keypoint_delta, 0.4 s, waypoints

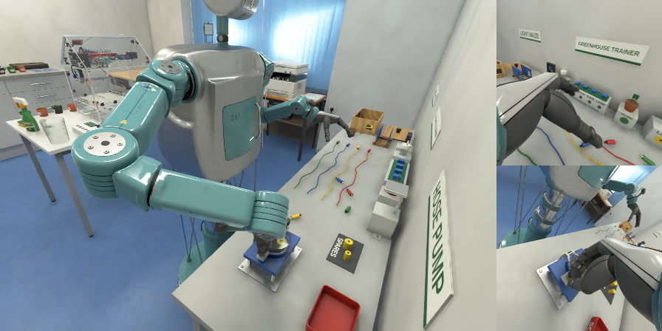R 54 462 408, 0 100 0, 24 0 97, 19, tips 15 30 124, 24 64 126, 6 64 125. L 403 373 932, 33 63 -70, -93 11 -34, 96, tips 15 12 123, 21 -106 124, 4 -106 125. Base. Camera 575, 2 49 87, 100 -4 0

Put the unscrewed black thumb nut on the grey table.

R500499501525499518476500481t500514496i498492498m500493498 L500500500 B500500500
